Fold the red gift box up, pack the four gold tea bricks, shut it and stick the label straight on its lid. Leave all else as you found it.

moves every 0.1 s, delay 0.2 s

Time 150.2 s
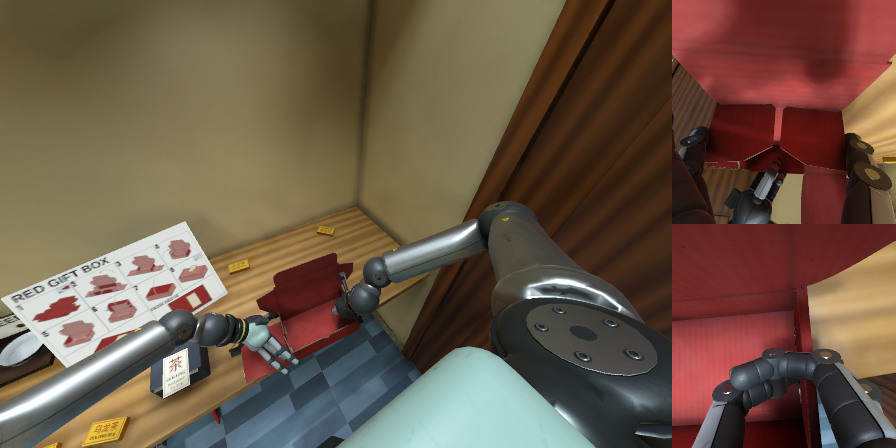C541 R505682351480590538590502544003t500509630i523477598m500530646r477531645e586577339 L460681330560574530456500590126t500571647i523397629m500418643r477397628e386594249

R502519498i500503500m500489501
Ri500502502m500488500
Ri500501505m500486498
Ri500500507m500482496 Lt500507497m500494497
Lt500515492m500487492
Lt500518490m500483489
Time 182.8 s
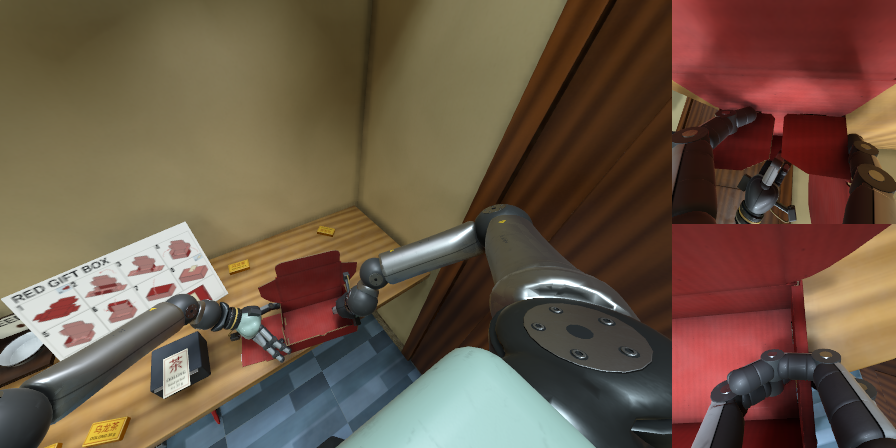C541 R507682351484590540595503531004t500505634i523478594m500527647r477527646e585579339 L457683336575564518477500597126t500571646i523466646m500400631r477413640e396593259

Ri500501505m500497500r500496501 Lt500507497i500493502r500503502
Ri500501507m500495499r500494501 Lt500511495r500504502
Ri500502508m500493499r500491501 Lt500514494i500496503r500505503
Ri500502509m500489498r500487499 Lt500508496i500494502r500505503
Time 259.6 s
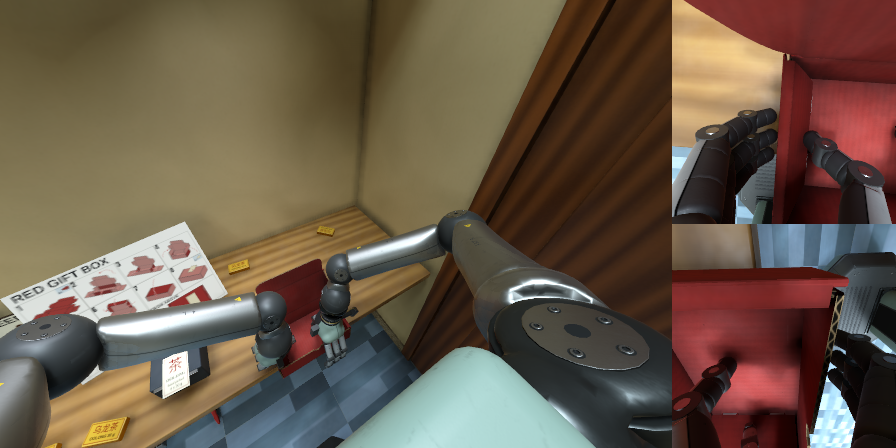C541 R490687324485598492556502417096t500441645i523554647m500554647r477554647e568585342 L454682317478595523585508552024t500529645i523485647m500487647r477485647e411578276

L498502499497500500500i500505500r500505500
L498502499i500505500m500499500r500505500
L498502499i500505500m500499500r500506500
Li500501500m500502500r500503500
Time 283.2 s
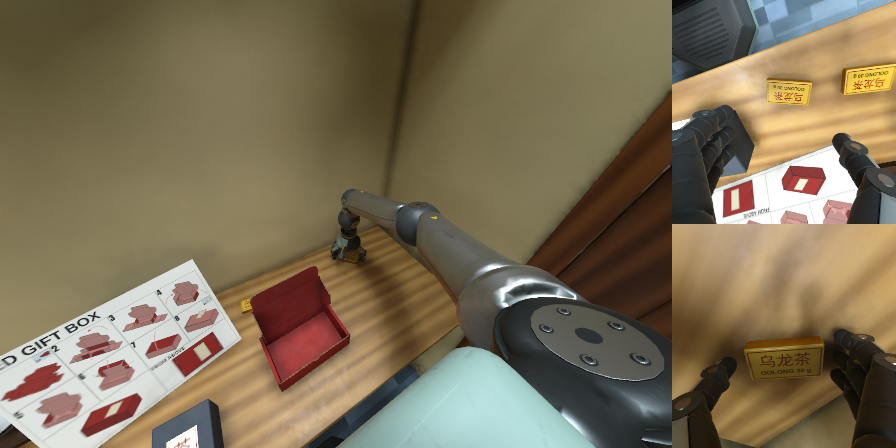C541 R513685411504599514404500529094t500443645i523556647m500555647r477555647e546582345 L386657232498599514401500483101t500561645i523441647m500441647r477441647e374556155

Rt500506500i500489500m500489500r500489500
Rt500505500i500489500m500489500r500489500
Rt500497500i500488500m500489500r500494500
Rt500499500i500501500m500501500r500501500
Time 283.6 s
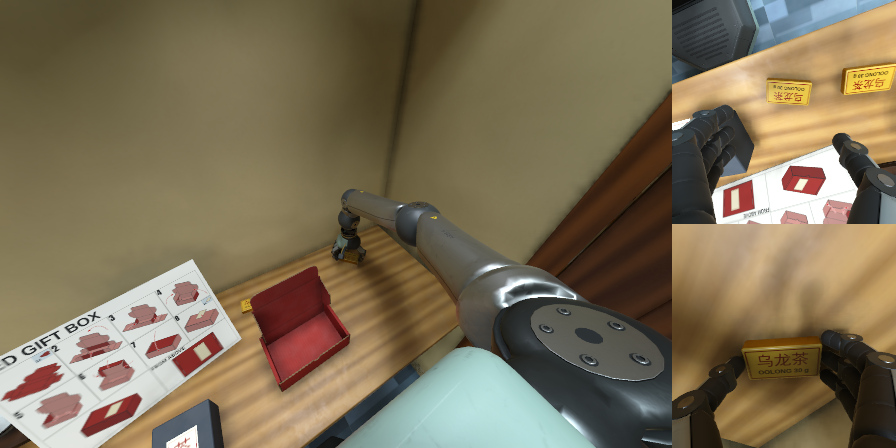C541 R513685412504599514404500529078t500450645i523545647m500545647r477545647e545582345 L386657232498599514401500483101t500561645i523441647m500441647r477441647e374556155

Rt500507500i500501499m500501499r500500499
Rt500515499i500501499m500500499r500496499
Rt500514500i500497500m500497500
Rt500515499i500491499m500491499r500490499
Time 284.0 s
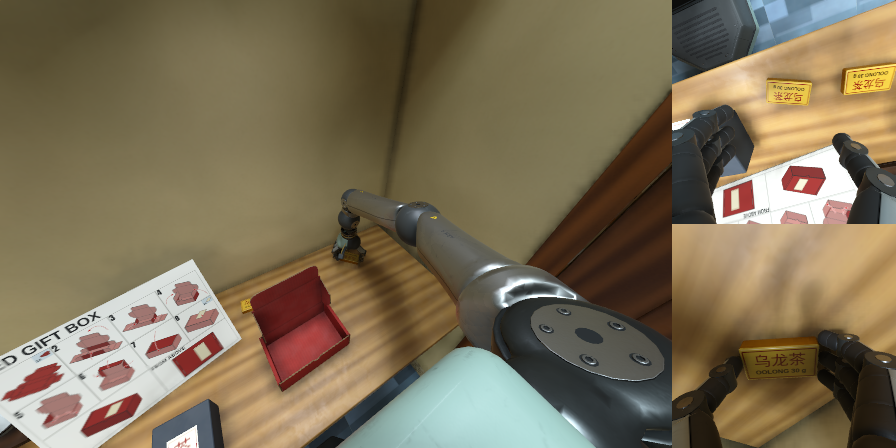C541 R513685412504599514404500529077t500450645i523543646m500544647r477543646e545582345 L386657232498599514401500483101t500561645i523441647m500441647r477441647e374556155

Ri500490500r500489500
Rm500490499
hold
Ri500492500m500492500
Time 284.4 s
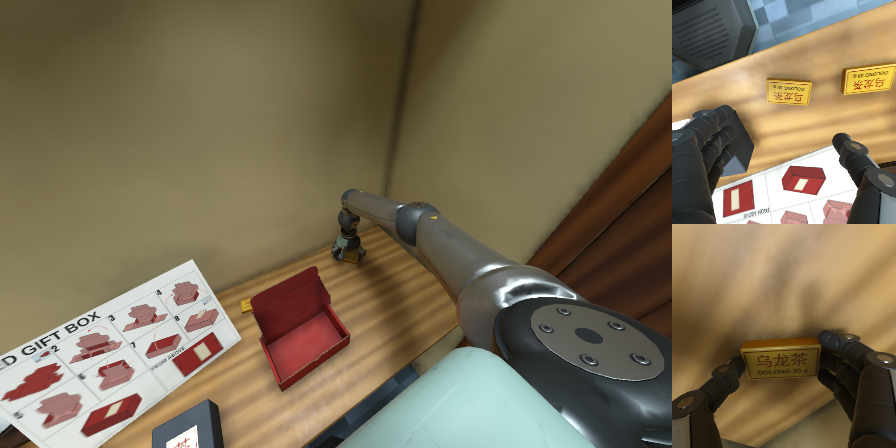C541 R513685411504599514404500529075t500450645i523542647m500543646r477542647e545582345 L386657232498599514401500483101t500561645i523441647m500441647r477441647e374556155

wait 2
R501487499
R501474499
R501461499
R502456495500499500500
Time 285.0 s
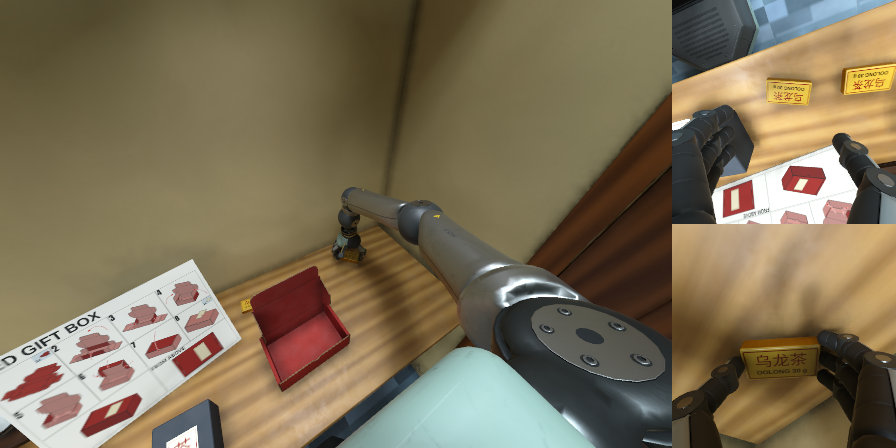C541 R513680412504599514404500529075t500450645i523542647m500543647r477542647e549580346 L387657232498599514401500483101t500561645i523441647m500441647r477441647e374556155

R505457487500496500500
R508465476499492500500e536482499
R512478465499488500500e541488495
R515489457500486500500e544488492
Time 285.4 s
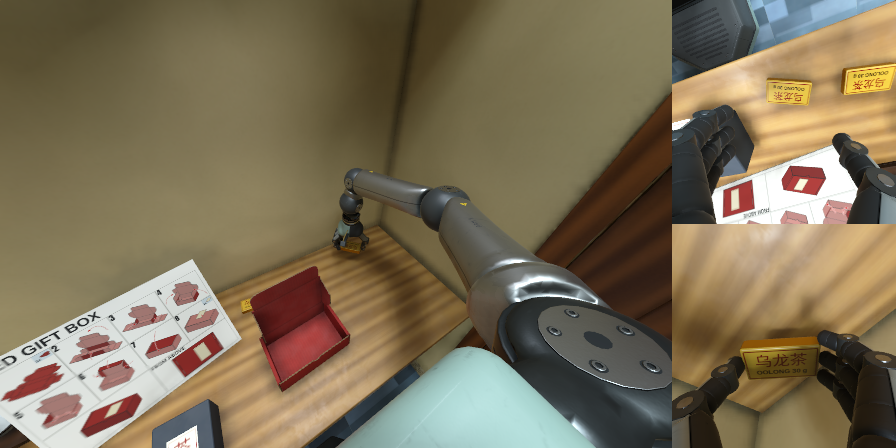C541 R514663406503599514403500522075t500450645i523542647m500543647r477542647e563572347 L386657232498599514401500483101t500561645i523441647m500441647r477441647e374556155

R517496451500484500500e544488489
R517497447499482500500e542492486
R517497447499481500500
R517498447499482500500
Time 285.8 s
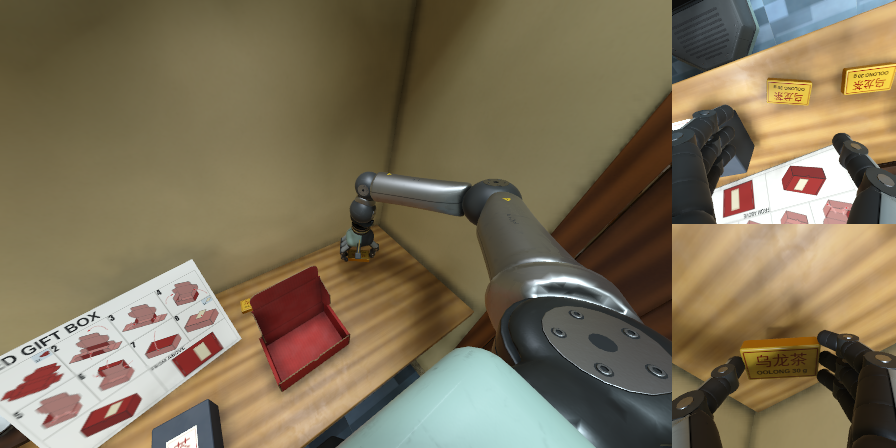C541 R520660389500599515400500502075t500450645i523542647m500543647r477542647e578568344 L386657232498599514401500483101t500561645i523441647m500441647r477441647e374556155

R516498448499482500500
R515497449499482500500
R508498450499482500500
R498498453500483500500
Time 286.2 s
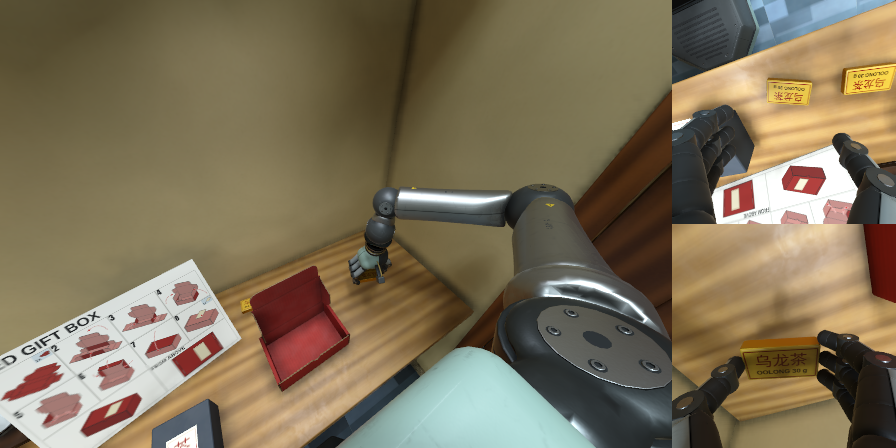C541 R528658364496599514404500472075t500450645i523542647m500543647r477542647e597565334 L386657233498599514401500483101t500561645i523441647m500441647r477441647e374556156

R484500457500484500500
R473501460499485500500
R464501462499489500500e468509519
R459501465500494500500e455502526
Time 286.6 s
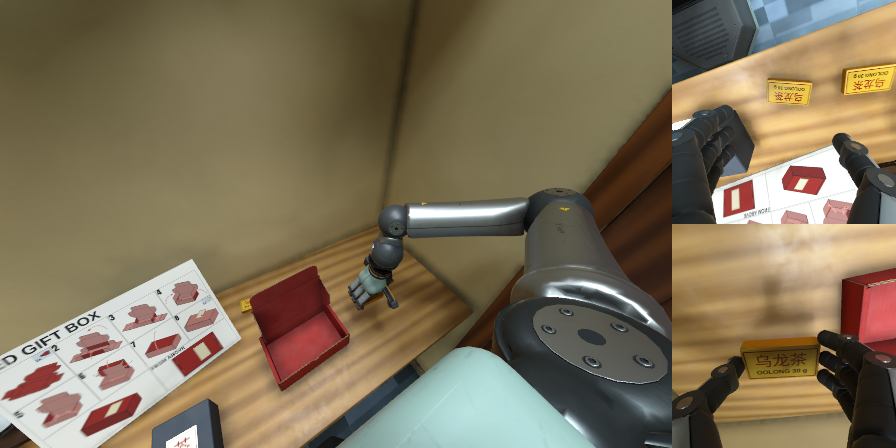C541 R522658345493599512414500449075t500450645i523542647m500543647r477542647e597567334 L386657233498599514401500483101t500561645i523441647m500441647r477441647e374556156

R454500468e443495530
R453500470e435491528
R452502473499500500500e429486523
R452503476e427482517
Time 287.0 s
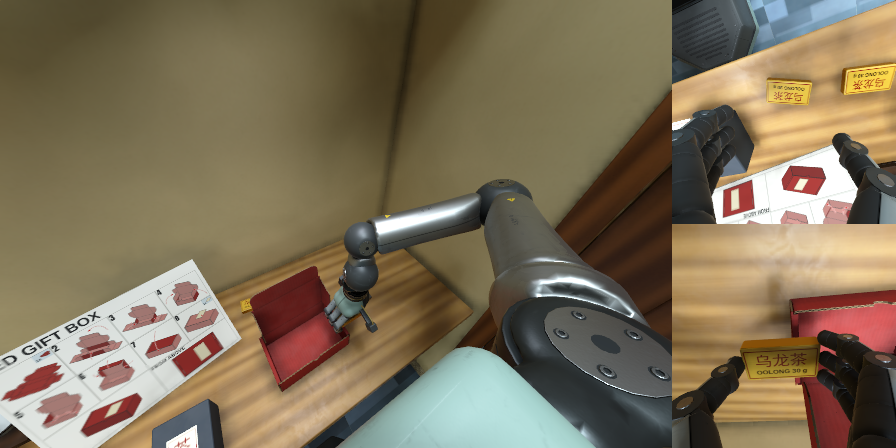C541 R506659332492599512417500444075t500450645i523542647m500543647r477542647e581567343 L386657233498599514401500483101t500561645i523441647m500441647r477441647e374557156

R455503480e434488509
R460506486e443492502
R466513495e457498499
R473520505
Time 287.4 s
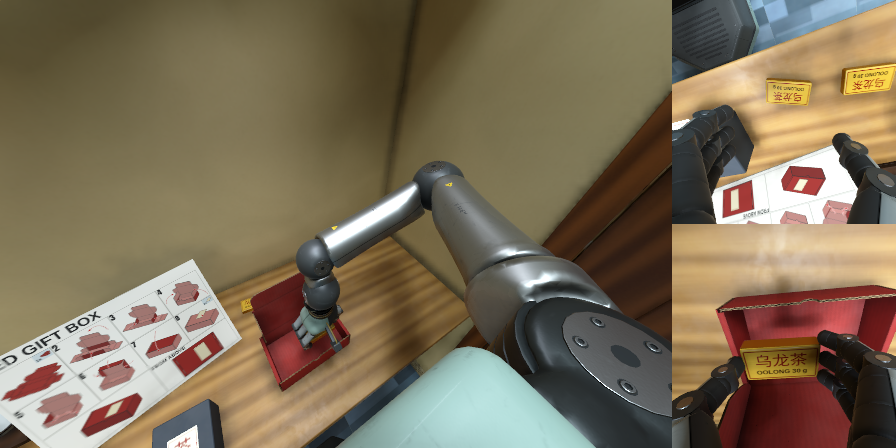C541 R484661322493599511417500444075t500450645i523542647m500543647r477542647e546560350 L387657233498599514401500483101t500561645i523441647m500441647r477441647e374556156

R481528514
R486533519e494525496
R489532519e497524496
R492529515
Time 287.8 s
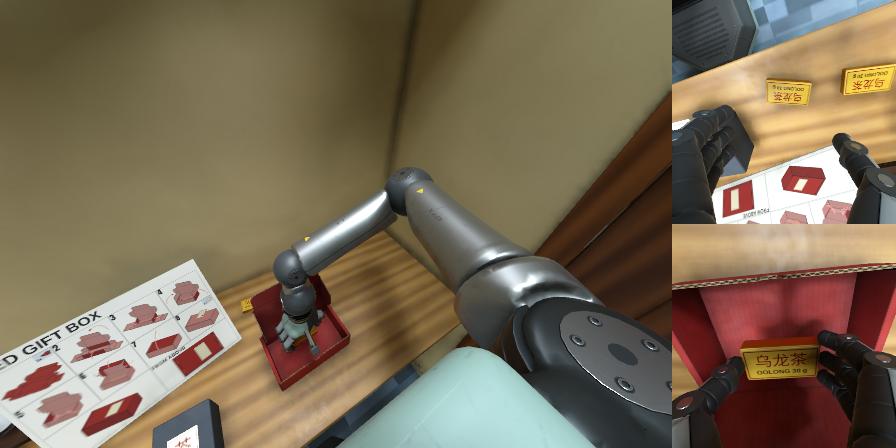C541 R474673327493599511417500444075t500450645i523542647m500543647r477542647e537567349 L387657233498599514401500483101t500561645i523441647m500441647r477441647e374556156

R496523508
R500517502
R501509499
hold
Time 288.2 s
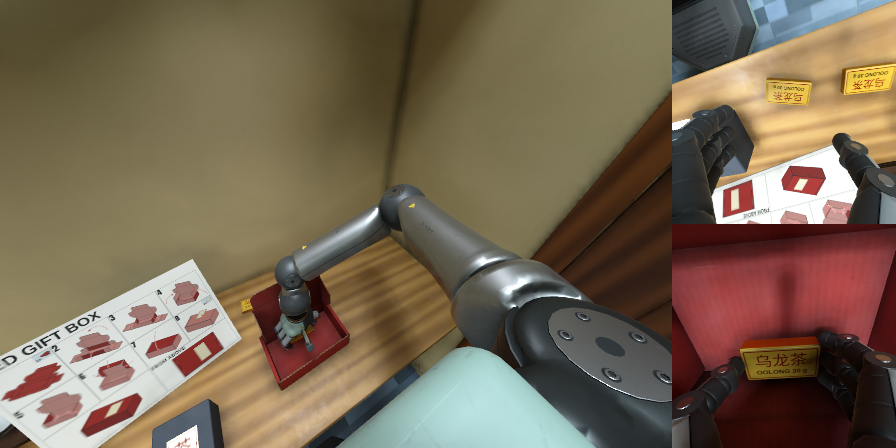C541 R471684331492599511417500444075t500450645i523542647m500543647r477542647e536574347 L387657233498599514401500483101t500561645i523441647m500441647r477441647e374556156

hold
Rt500511500i500495499m500494499r500493499 L500508498500499500500
R501498499t500504500i500498500m500498500r500498500 L498519496
Rt500499500i500501500m500501500r500501500 L498531496500499500500
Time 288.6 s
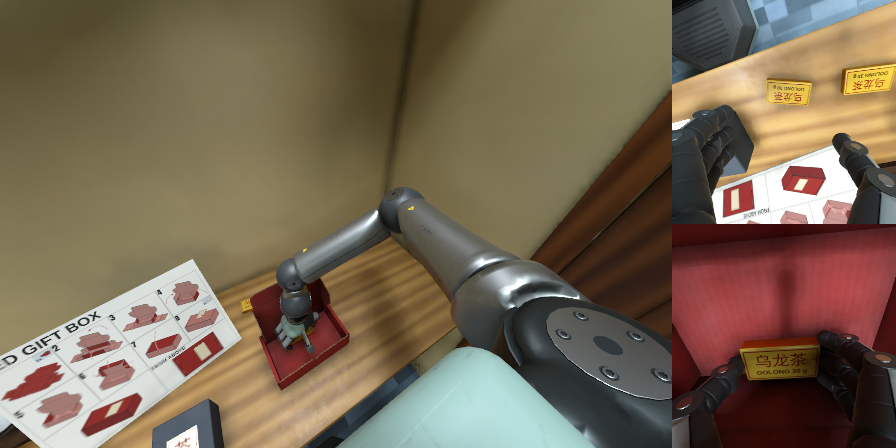C541 R471685331492599511417500444075t500450645i523542647m500543647r477542647e536574347 L386658233498599514401500483101t500561645i523441647m500441647r477441647e374556156

R501499500501500500500 L498540497
Rt500499500i500501500m500501500r500501500 L500543498500499501500
R502498499i500501500m500501500r500501500 L501540499
R504489495t500497500i500503500m500503500r500503500 L502532499
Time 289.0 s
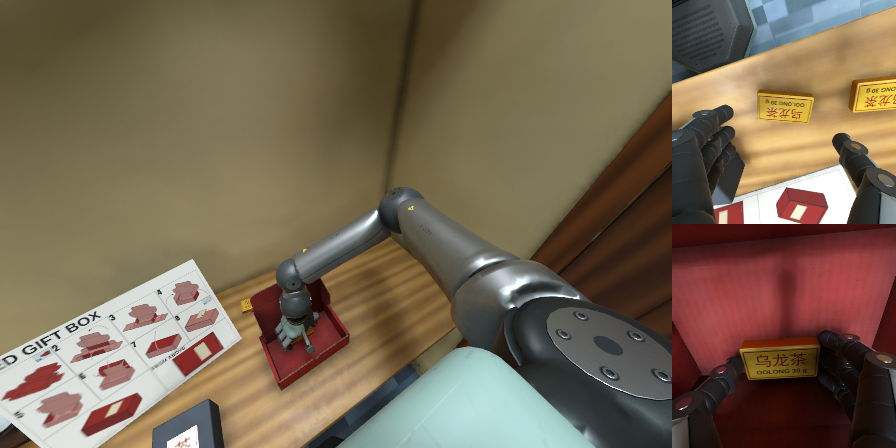C541 R471684331492599512417500444079t500448645i523543647m500544647r477544647e536574347 L385675231497599513402500481101t500561645i523441647m500441647r477441647e371559162

R508478490t500494500i500509500m500508500r500509500 L501521499
R512466484t500492500i500512500m500511500r500512500 L501509499
R515458480t500491500i500513500m500512500r500512500e506476505
R517460482t500494500
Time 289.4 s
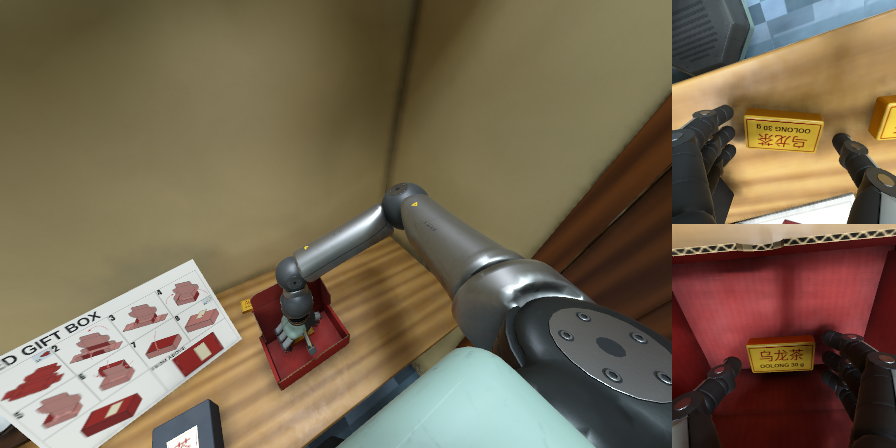C541 R474676326492599512417500444090t500444645i523551647m500551647r477551647e538570348 L385686230497599513402500481101t500561645i523441647m500441647r477441647e369562167

R519466487t500498500 L501499500
R525477496
R533487505
R542493513499499500500
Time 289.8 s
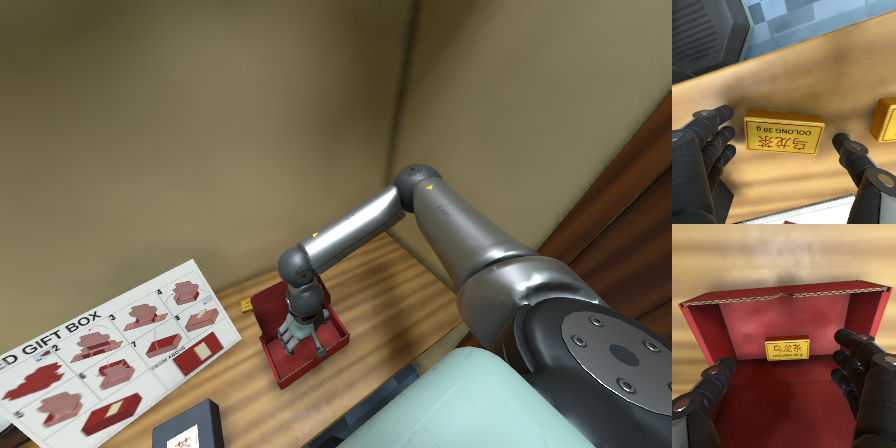C541 R482661322492599512417500444102t500440645i523559647m500559647r477558647e545561350 L385686231497599514402500481101t500561645i523441647m500441647r477441647e369562168

R548496518499498500500e559492495
R549498522e561492490
R549498525500498500500e564494484
R549498528500496500500e562495479
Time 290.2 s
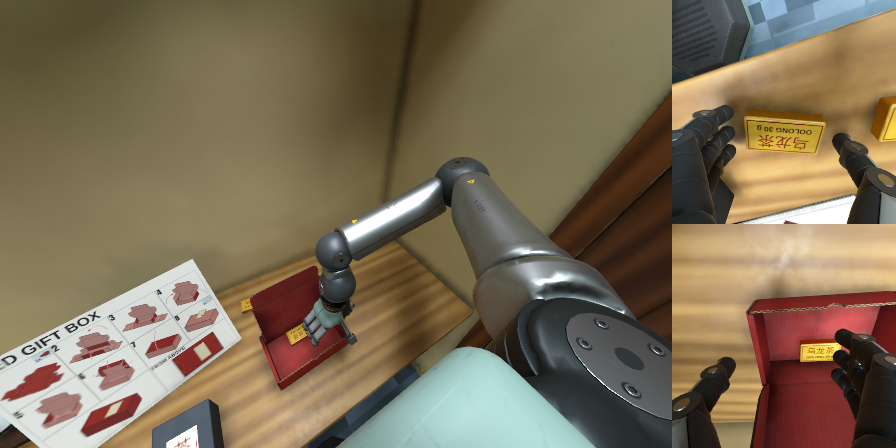C541 R501659329492599511418500443102t500440645i523559647m500559647r477558647e568558348 L385685231497599514402499481101t500561645i523441647m500441647r477441647e369562167

R546497527500493499500e556496475 Le499499502
R539495524500483499500e550497475
R531493519501473500500e538493476
R522494513501468500500e526497480
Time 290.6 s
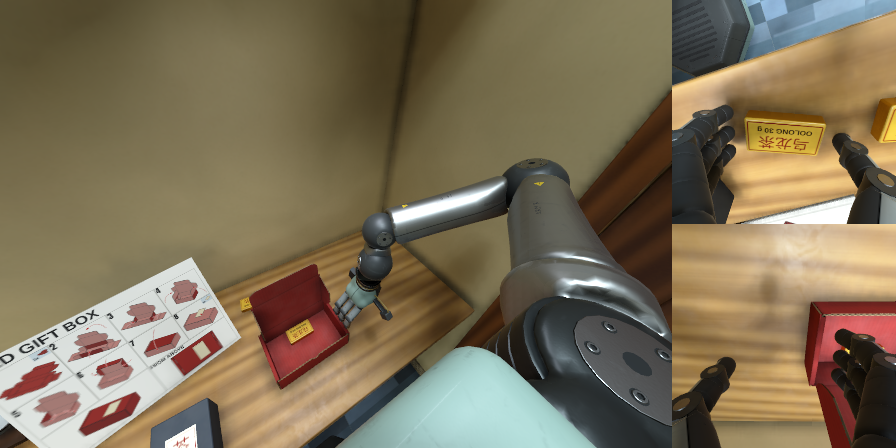C541 R520658341490599510427500432102t500440645i523559647m500559647r477558647e594556338 L385685231497599514402499481101t500561645i523441647m500441647r477441647e368562168

R515492510500467500500
R512492508500467499500
R512492507501467499500
R512492507500467500500
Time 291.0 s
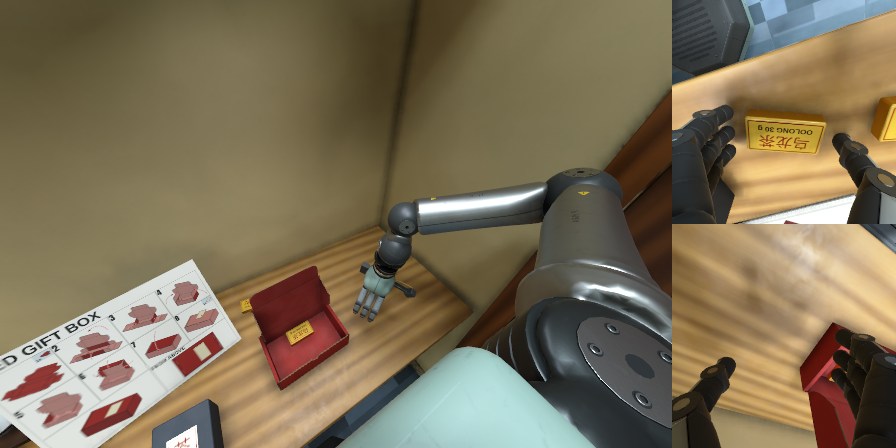C541 R526655345487599505461499408102t500440645i523559647m500559647r477558647e602555332 L385685231497599513402499481101t500561645i523441647m500441647r477441647e368562168

R512492506500467500500
R512492506500467500500
R512492507500467500500
R511493507500467500500
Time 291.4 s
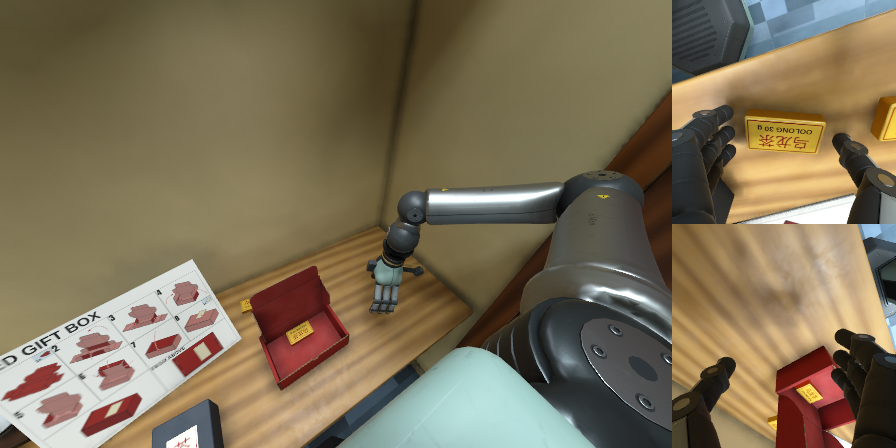C541 R531652348486599499510500400102t500440645i523559647m500559647r477558647e606555328 L385685231497599514402499481101t500561645i523441647m500441647r477441647e368562168

R512493507500467500500
R512492507501468500500e497494503 Le499500501
R511492506501469500500
R509493504500474499500
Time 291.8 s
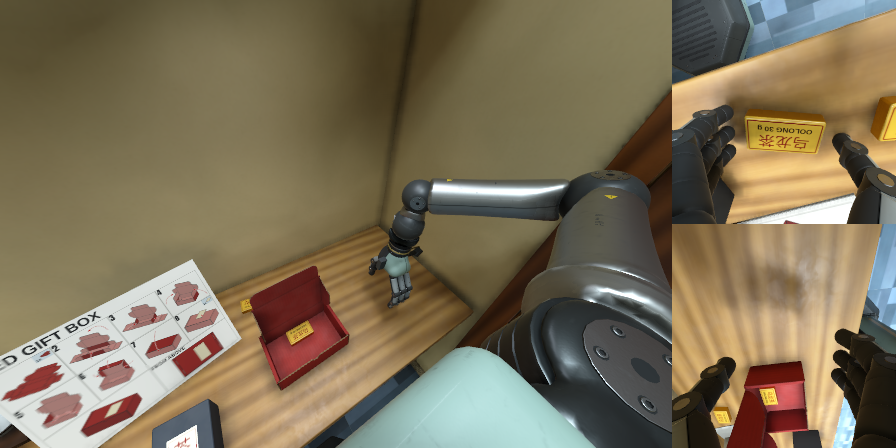C541 R537649352488599492561500420102t500440645i523559647m500559647r477558647e607553327 L385686231497599513402499481101t500561645i523441647m500441647r477441647e368562168

R506496503500481499500
R503497502500490500500
hold
hold
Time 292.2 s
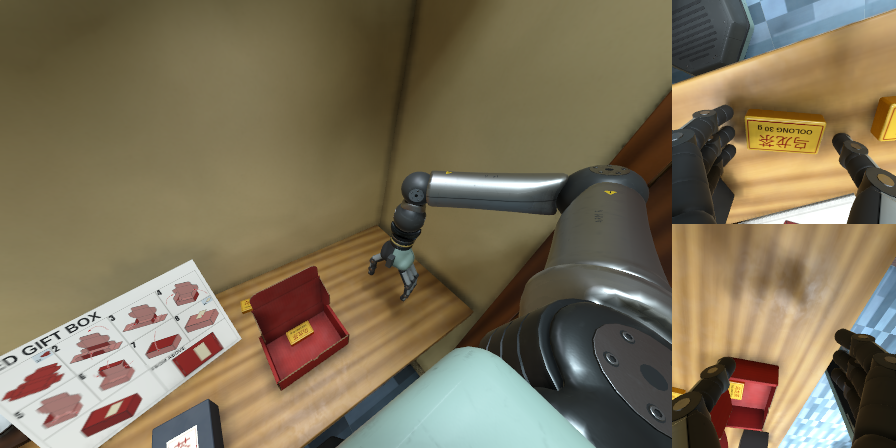C541 R540647354492599489581500441102t500440645i523559647m500559647r477558647e606552328 L385686231497599513402499481101t500561645i523441647m500441647r477441647e368562168

hold
Lt500496500i500503500m500503500r500503500
Lt500492500i500507500m500506500r500507500
Lt500489500i500510500m500509500r500510500
Lt500490500i500511500m500511500r500511500
Li500511500m500511500r500511500
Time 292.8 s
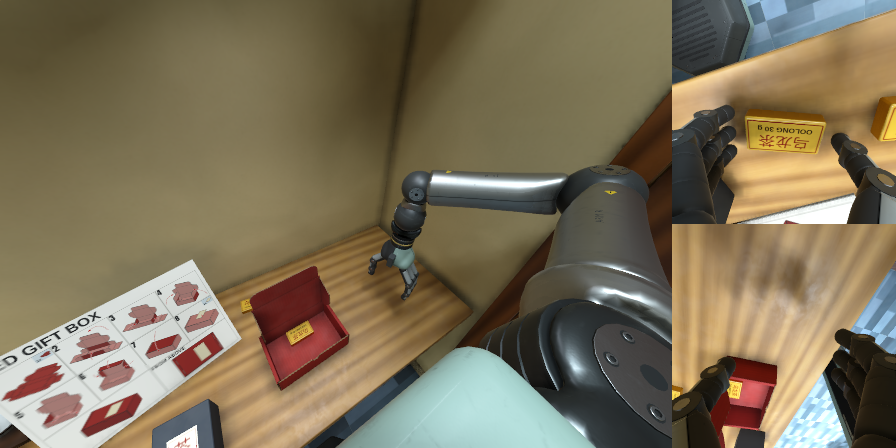C541 R540647354492599489581500441102t500440645i523559647m500559647r477558647e606552328 L385686231497599513402499481096t500558645i523444647m500444647r477444647e368562168

Lt500495500i500511500m500511500r500511500
Lt500498500i500512500m500511500r500512500
Lt500502500i500500499m500499500r500500499
Lt500495501i500500499m500499500r500500499
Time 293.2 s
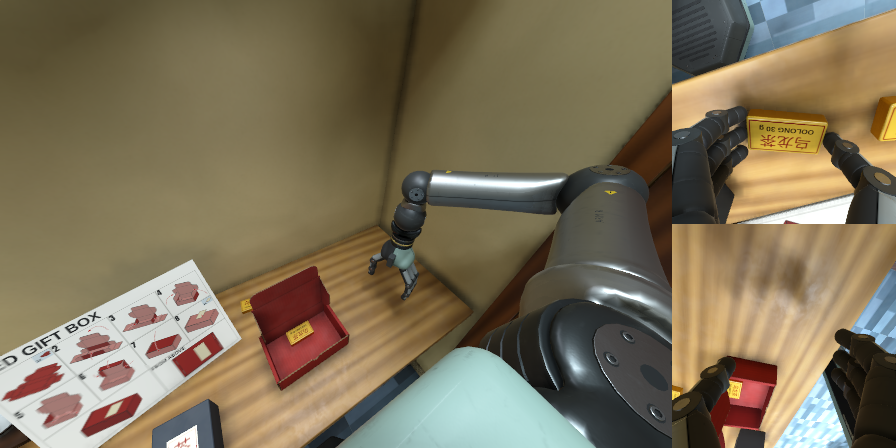C541 R540647354492599489581500441102t500440645i523559647m500559647r477558647e606552328 L385686231497599513402499481077t500550645i523456647m500455647r477455647e368562168

Lt500487500i500501500m500501500r500501500
Lt500486500m500505499r500503500
Lt500485499i500508500m500510499r500508500
Li500510500m500511499r500510500
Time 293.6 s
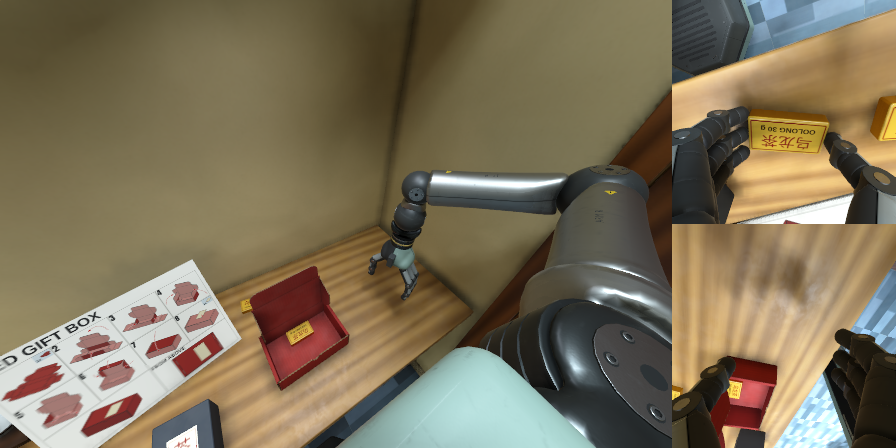C541 R540647354492599489581500441102t500440645i523559647m500559647r477558647e606552328 L385686231497599513402499481076t500550645i523456646m500456647r477456646e368562168

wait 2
L500489499i500508499m500509499
L500476499
L501464499
L503457500
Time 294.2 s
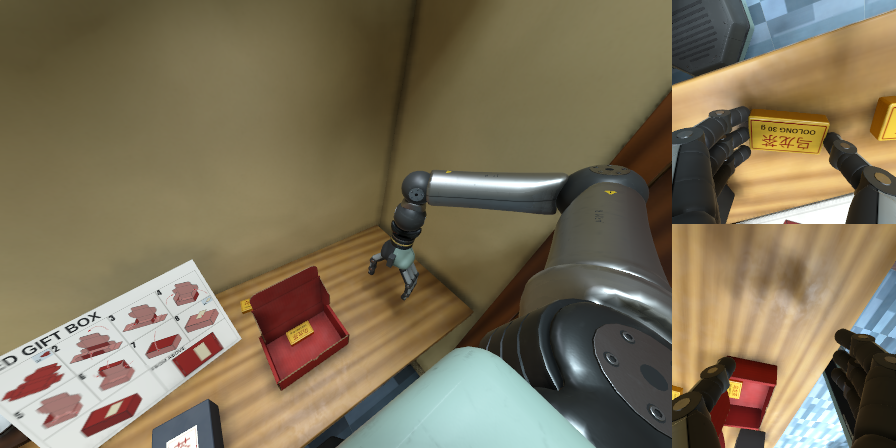C541 R540647354492599489581500441102t500440645i523559647m500559647r477558647e606552328 L385682231497599514402499481075t500550645i523458647m500457647r477458647e369561165

L508458506500498500500
L515466513500497500500
L522478522499496500500
L528488529499495500500
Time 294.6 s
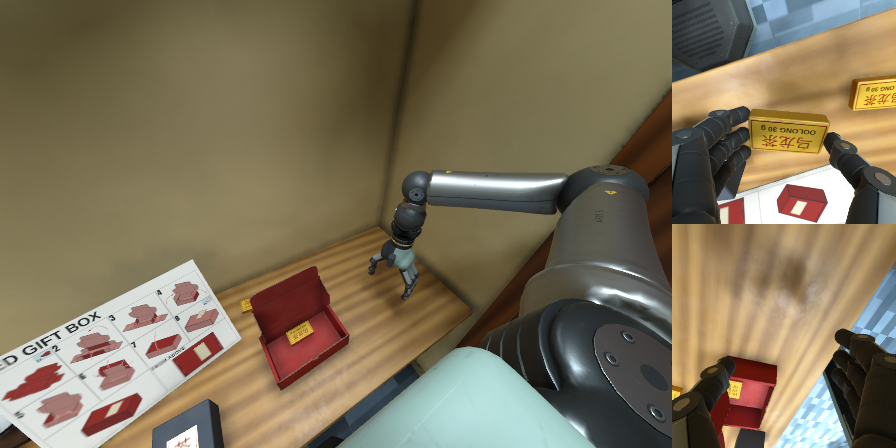C541 R540647354492599489581500441102t500440645i523559647m500559647r477558647e606552329 L387666233497599514402500479075t500550645i523458646m500458647r477458647e371558161

L533495533500494500500
L537498534500493500500e482507571
L538498535500492500500
L537497536500492500500
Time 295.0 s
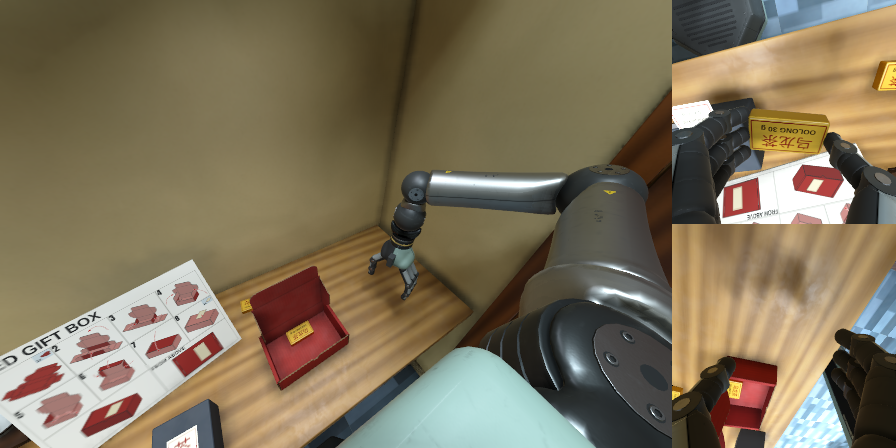C541 R540647354492599489581500441102t500440645i523559647m500559647r477558647e606552328 L398661244496599514404500473075t500550645i523458646m500458647r477458647e365560176

L538497536500492500500
L539498536500492500500e512500584
L539498536500492500500e519493582
L538498536500493500500e527487577
